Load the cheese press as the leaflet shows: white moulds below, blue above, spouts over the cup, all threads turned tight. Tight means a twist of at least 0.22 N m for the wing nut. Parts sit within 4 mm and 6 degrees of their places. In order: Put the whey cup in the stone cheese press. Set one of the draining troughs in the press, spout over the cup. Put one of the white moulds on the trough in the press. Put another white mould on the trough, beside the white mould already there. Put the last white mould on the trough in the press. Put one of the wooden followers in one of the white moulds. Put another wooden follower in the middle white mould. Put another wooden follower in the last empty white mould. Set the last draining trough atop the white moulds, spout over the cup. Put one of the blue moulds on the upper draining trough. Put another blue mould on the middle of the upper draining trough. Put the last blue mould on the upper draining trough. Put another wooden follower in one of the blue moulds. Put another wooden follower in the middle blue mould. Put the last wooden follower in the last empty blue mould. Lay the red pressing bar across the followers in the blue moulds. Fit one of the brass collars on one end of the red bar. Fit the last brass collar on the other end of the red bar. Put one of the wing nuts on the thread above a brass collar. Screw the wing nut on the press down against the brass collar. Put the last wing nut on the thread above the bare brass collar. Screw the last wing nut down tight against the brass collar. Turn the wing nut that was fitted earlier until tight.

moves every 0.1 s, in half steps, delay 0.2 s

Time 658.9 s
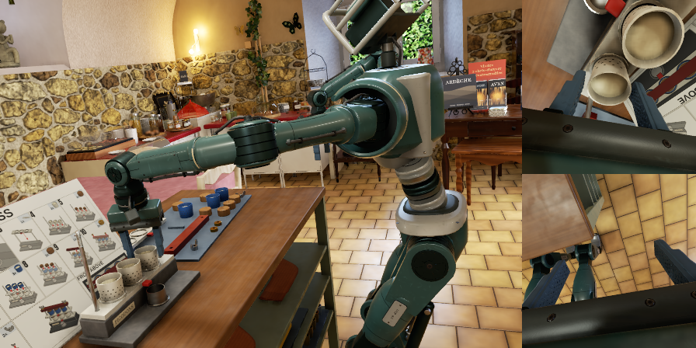C514 R546597651501600500543500590110e613513668 L418602478499599514400500495059e490539448

L502430516498504499500e497470507
L506418533496508498500
L510412554496514500500
L512416568496518500500
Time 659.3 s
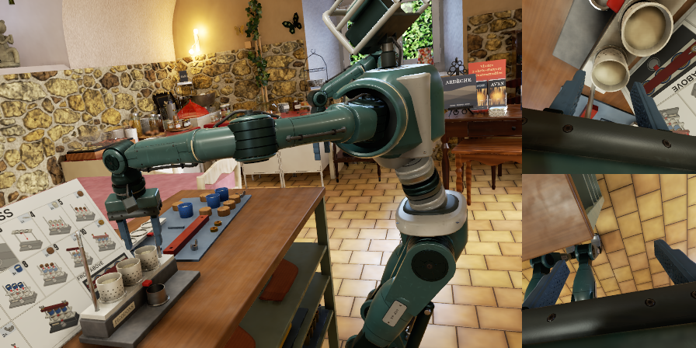C514 R546597651501600500543500590110e613513668 L418596478499599514400500495059e490535448

L515434582494524499500
L517456592491530501500
L518484595488536502500
L517506594488538502500
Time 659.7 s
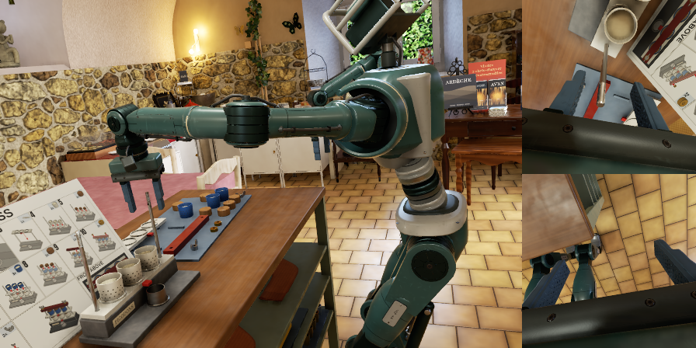C514 R546597651501600500543500590110e613513668 L421577493501599510400500509059e487529454

L516524591488538502500
L514530591490538504500e478494556
L514532591491538505500
L514532589491536505500
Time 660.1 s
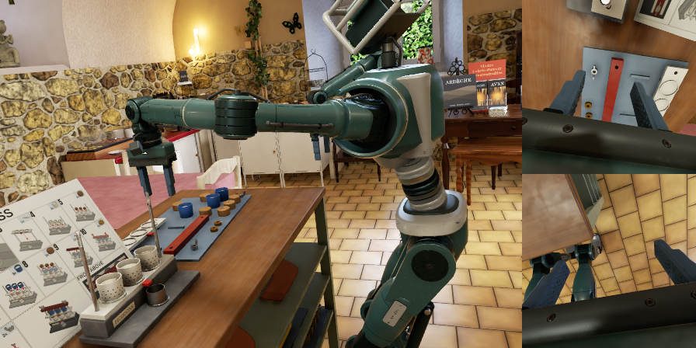C514 R546597651501600500543500590110e613513668 L424576512501600502406500535059e482527465

L514534589491538507500
L514534589492538508500
L514534591492538508500
L512536590492536508500
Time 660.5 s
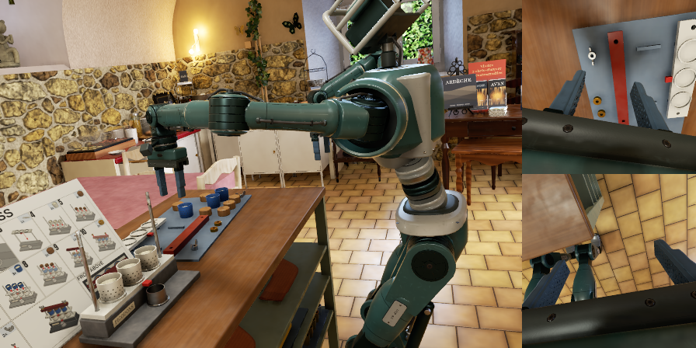C514 R546597651501600500543500590110e613513668 L427583531496600495419500559059e478527477

L512536590494536508500
L512534590494536508500
L512532590493538510500
L513534592495538511500
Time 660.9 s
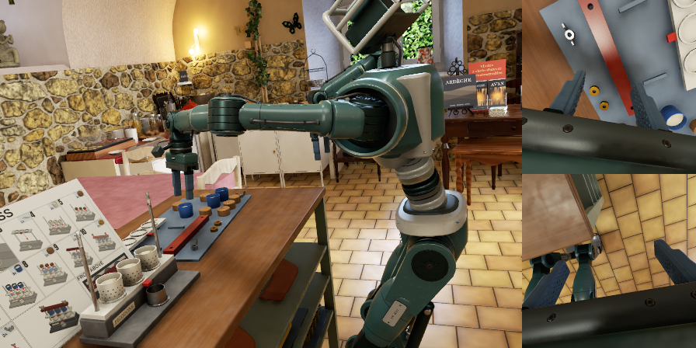C514 R546597651501600500543500590110e613513668 L430591550489599491438500578059e476530492

L511534592495536511500
L513536592496538509500
L512534594498538510500
L512532590499536513500
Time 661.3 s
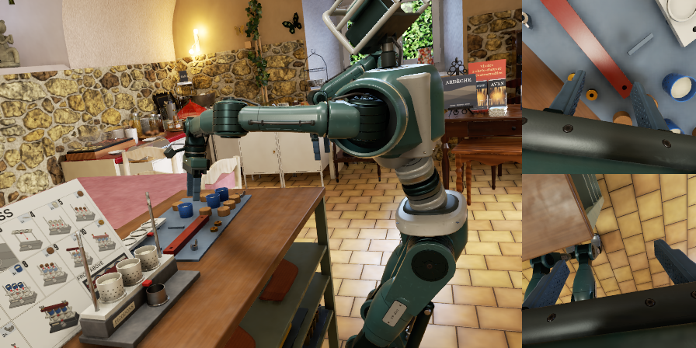C514 R546597651501600500543500590110e613513668 L432598569480597491461500592059e476533507

L511530581500532511500
L510526569499528508500
L506516548499520506500
L505510535500514504500
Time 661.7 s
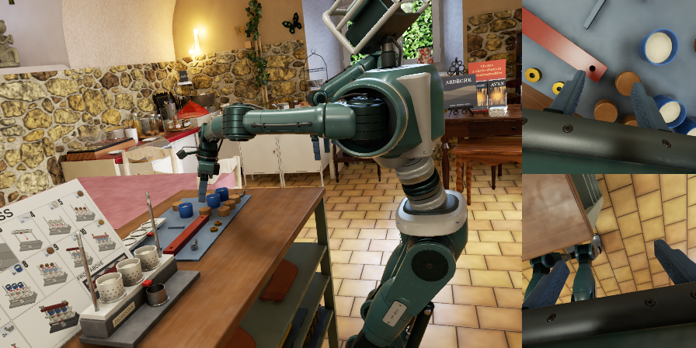C514 R546597651501600500543500590110e613513668 L435605588471596496486500599059e480538522

L502506516
hold
hold
hold
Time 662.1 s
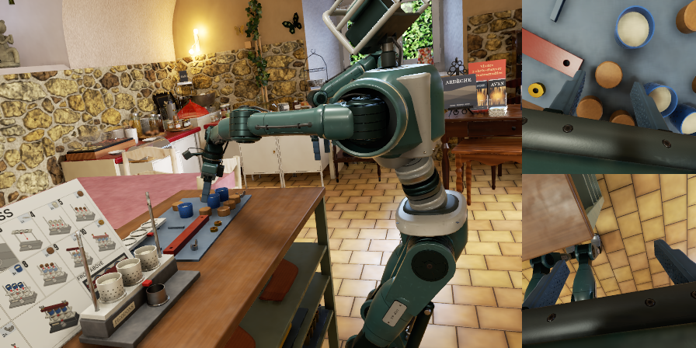C514 R546597651501600500543500590110e613513668 L436607595468595499497500600059e483541529

L496512500502500501496
L493526501
L493536501
L495534502
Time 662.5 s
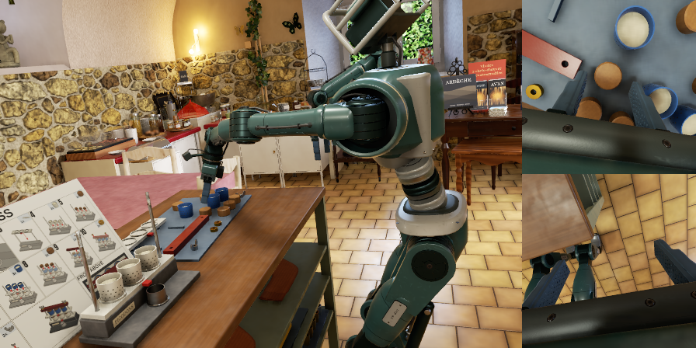C514 R546597651501600500543500590110e613513668 L435608595467595499497500600055e483541529

L497530501
L498524499
L501516498
L500510500
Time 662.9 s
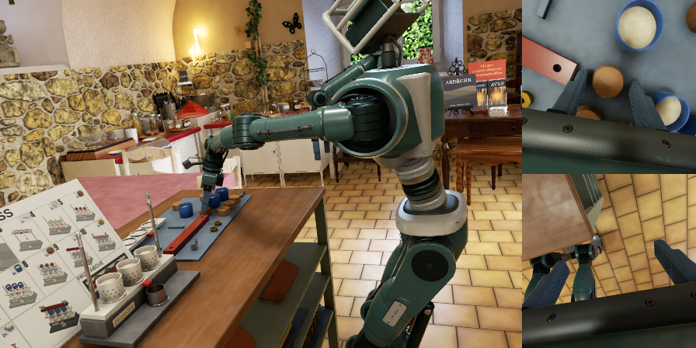C514 R546597651501600500543500590110e613513668 L434616596467595499497500600055e484546530

hold
hold
hold
L500500500500500500479
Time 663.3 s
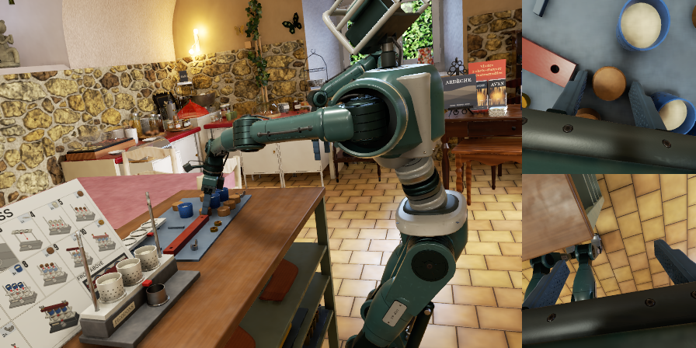C514 R546597651501600500543500590110e613513668 L434618595467594499497500600055e484547531

hold
hold
hold
hold
hold
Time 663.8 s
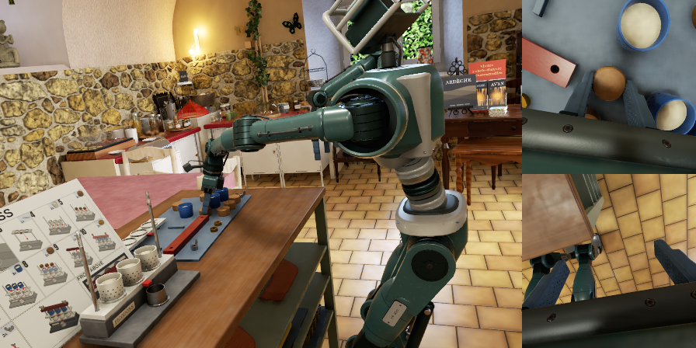C514 R546597651501600500543500590110e613513668 L434618595467594499497500600039e484547531

L500500500500500500493
L500500500500500500504
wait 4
L500478500
L501452498
L498428490500498500500
L493420475498494499500e489446476
L480432444498486499500
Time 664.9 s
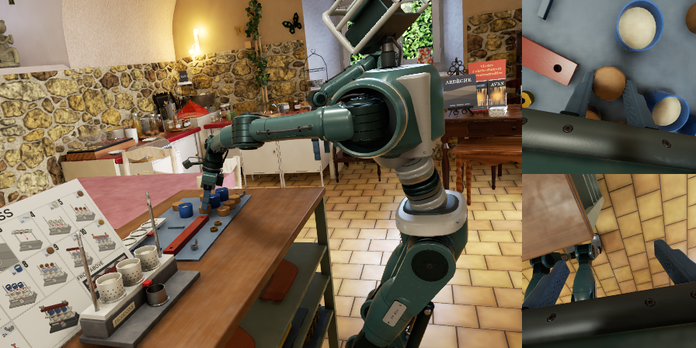C514 R546597651501600500543500590110e613513668 L434613595467594499497499600039e484544530

L472454412500478500500
L467474395501474498500
L465478392500472500500
L465480392498470499500
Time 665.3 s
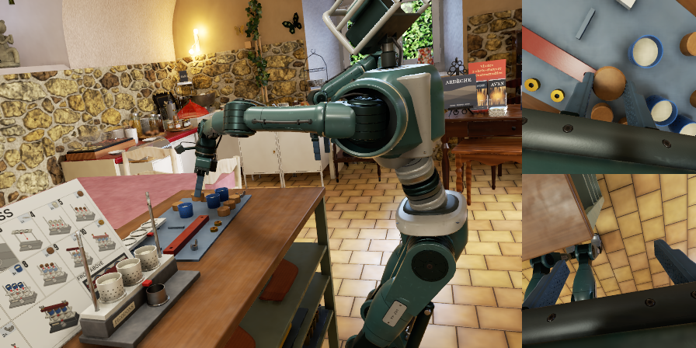C514 R546597651501600499543500590110e613513668 L431600587467594496490500599039e479535520

L466480390498470499500
L466480390500472500500
L466480390500472500500
L465478392500472500500
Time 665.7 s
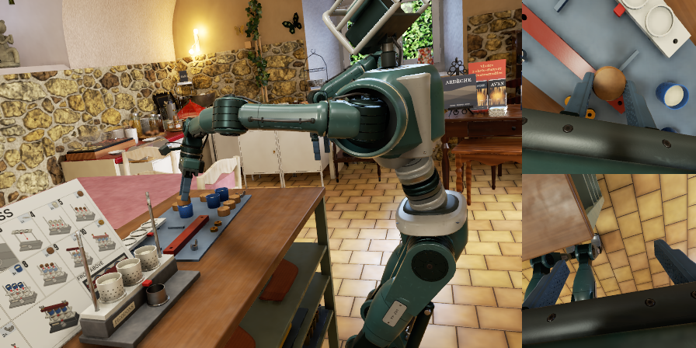C514 R546597651501600499543500590110e613513668 L424595562469595489467500595039e476531503

L465478392498472499500
L465478392500472500500
L467480395500472500500
L467480393500472500500e510488452
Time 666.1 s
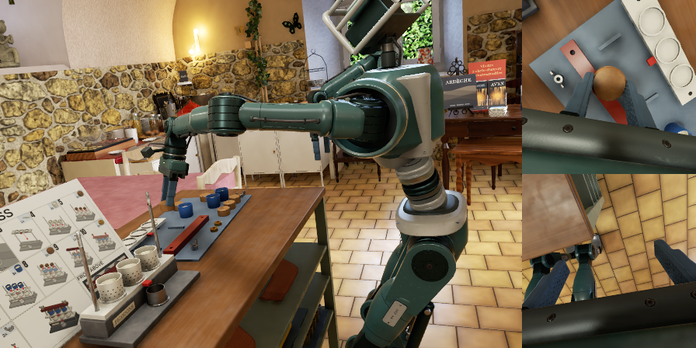C514 R546597651501600499543500590110e613513668 L417591539472595484449500586039e476529488

L467480393498472499500
L467478393500472500500
L467480393500472500500
L467480393500472500500
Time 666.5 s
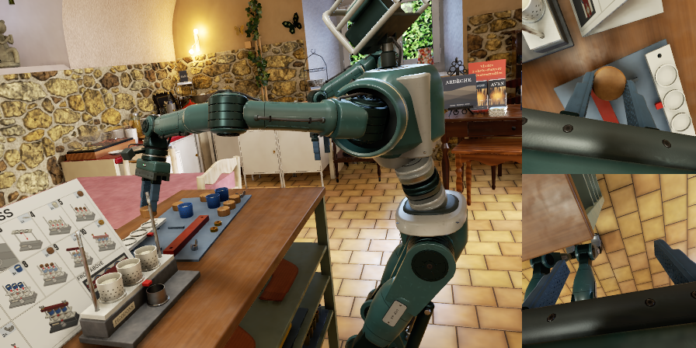C514 R546597651501600499543500590110e613513668 L411587520475595479435500576039e478527478

L472484392498472499500
L479490391497474501500
L488498386499476502500
L498506386500478500500
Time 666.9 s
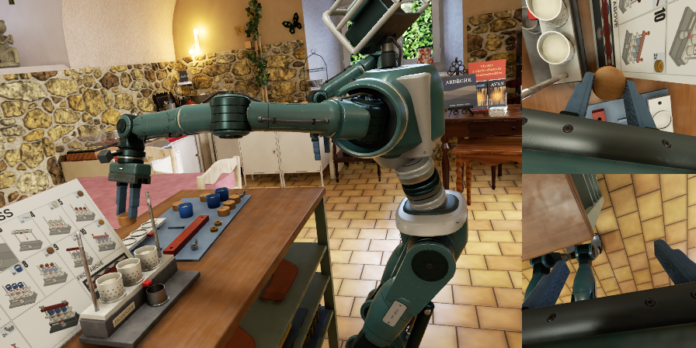C514 R546597651501600500543500590110e613513668 L404583497481595475421500561039e479527472

L506514388500478500500
L516522391498480499500
L520526396500482500500
L519526408500486500500
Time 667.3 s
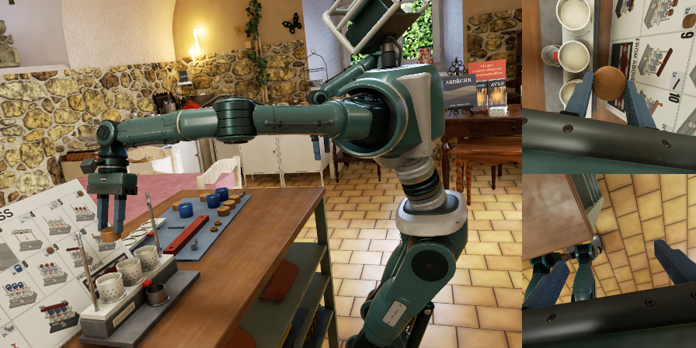C514 R546597651501600500543500590110e613513668 L403584471486595471410500544039e482529463

L516522422500488500500
L513514445500492500500
L509510463499494502500
L503504482
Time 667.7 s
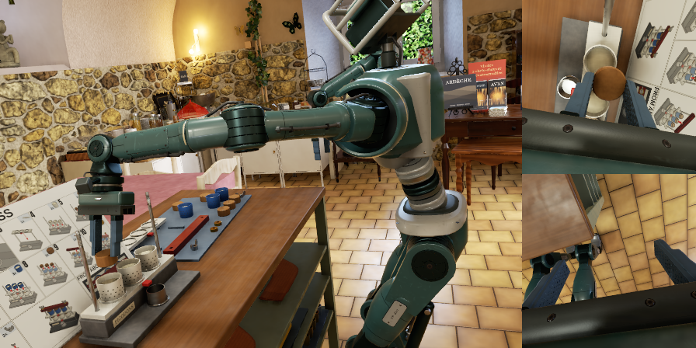C514 R546597651501600500543500590110e613513668 L407589451489595470406500534039e486532454

hold
L499500502
hold
hold
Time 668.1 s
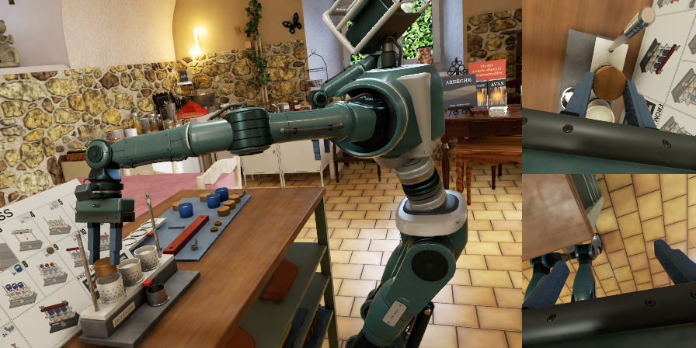C514 R546597651501600500543500590110e613513668 L408590446489595469405499532039e488533451

L500510500
L502518501501500498500
L502520501
L500514500
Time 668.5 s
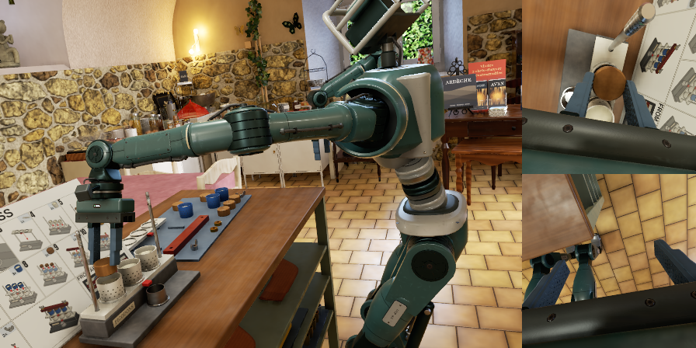C514 R546597651501600500543500590110e613513668 L408591446489594469405499532039e488533451

L500514500
L500516500
L499516502
L499512502
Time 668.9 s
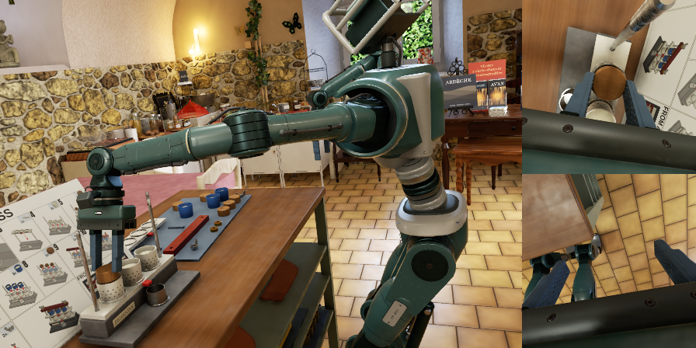C514 R546597651501600500543500590110e613513668 L408594446490595469405500532039e487535452

hold
hold
L501502498
hold
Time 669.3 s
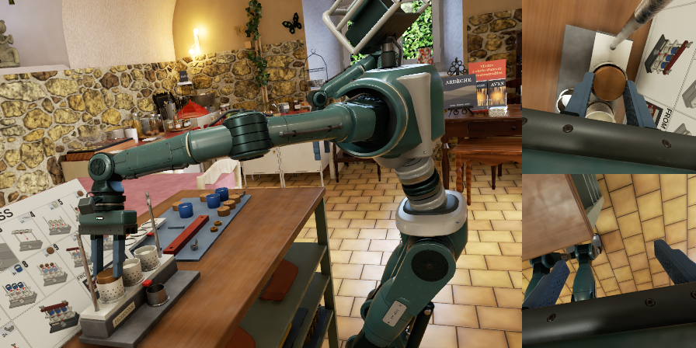C514 R546597651501600500543500590110e613513668 L408597446490595469405500532039e487536452

L501502498500500500512
hold
hold
hold
hold
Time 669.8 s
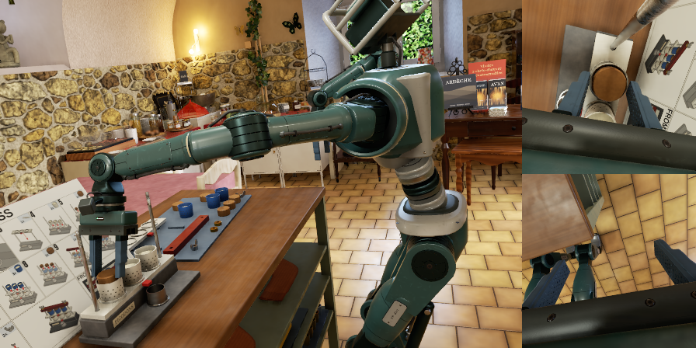C514 R546597651501600500543500590110e613513668 L408597446490595469405500532051e487536452

hold
L499478502500500500504
L501456507
L509440525e503468499
L517438546e505466498
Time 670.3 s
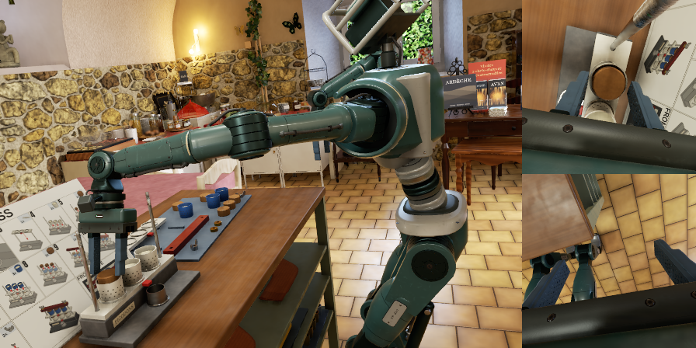C514 R546597651501600500543500590110e613513668 L408594446490595469405500532055e487535452

L523444573503500499500
L530458589
L531474600503500497500
L532488605505500498500
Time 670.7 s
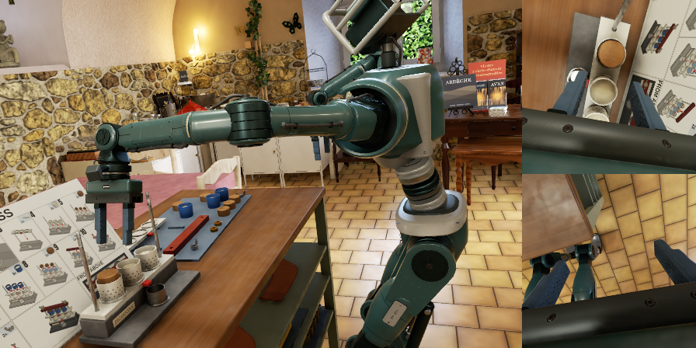C514 R546597651501600500543500590110e613513668 L412582458490595471405500532055e489529451

L531502607508500497500
L532514605508500497500
L532522605506500496500
L531526602506500496500
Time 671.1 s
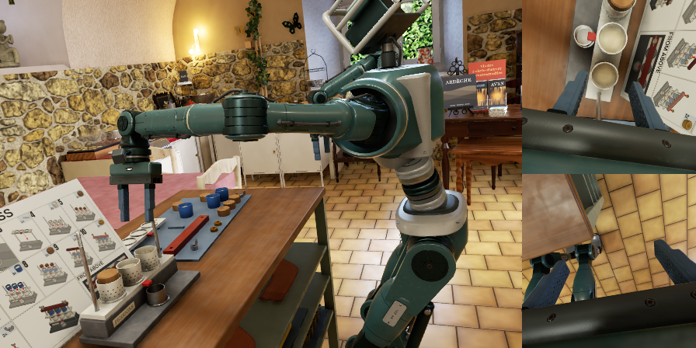C514 R546597651501600500543500590110e613513668 L418580480491596474405500532055e487527454

L530526604508500497500e481496540
L530526604510500498500
L529524606510500498500
L530526604508500497500
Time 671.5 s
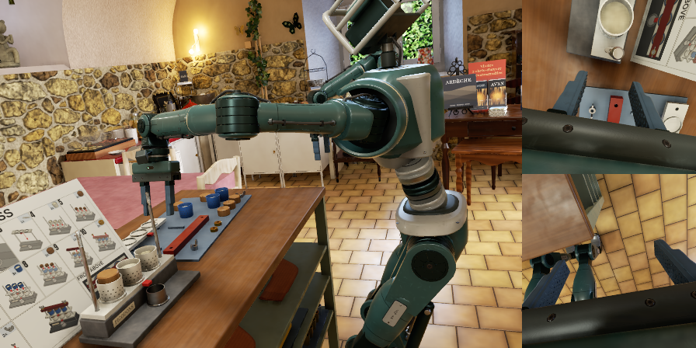C514 R546597651501600500543500590110e613513668 L425586501493597478405500532055e483527461

L529526606507500499500
L530526604507500499500
L530524604508500497500
L530526604508500497500e484508567
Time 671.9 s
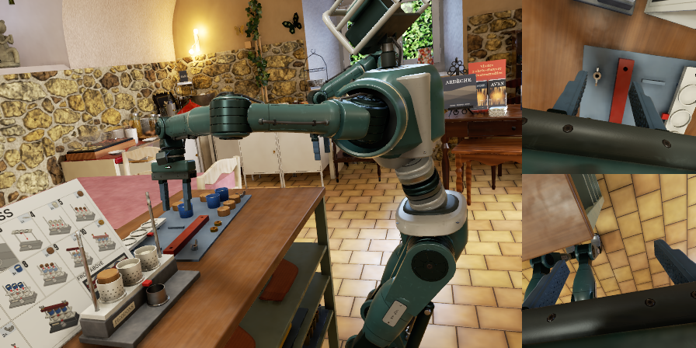C514 R546597651501600500543500590110e613513668 L431591523494598483405500532055e479528472

L530526604508500497500e488508569
L530526604507500499500e492510570
L530524604508500497500e495514574
L530524604508500497500
